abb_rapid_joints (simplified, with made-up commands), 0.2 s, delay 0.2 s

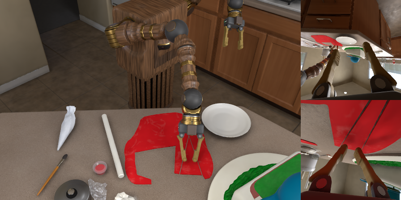R joints 114 -15 -44 75 41 -24 18, 646 -435 31, 41 -48 -78, 75 66 0, 20. L joints 159 40 29 128 -49 -15 17, 441 117 178, 45 -58 -68, 58 77 -27, 64. Torso joints 363. Camera 1001 -973 845, -54 53 -65, 71 71 -1
T_ROB_R: MoveAbsJ [113.7,-15.0,-44.2,74.5,41.3,-23.6,17.7], v10, fine, tool0;
T_ROB_R: g_MoveTo 20.0;
T_ROB_L: MoveAbsJ [159.2,40.1,28.8,128.1,-48.8,-15.0,17.3], v10, fine, tool0;
T_ROB_L: g_MoveTo 64.3;
Set_torso [362.9];

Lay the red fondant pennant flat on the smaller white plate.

T_ROB_R: MoveAbsJ [112.1,-14.3,-43.8,73.5,41.4,-22.6,18.2], v40, fine, tool0;
T_ROB_R: g_MoveTo 19.4;
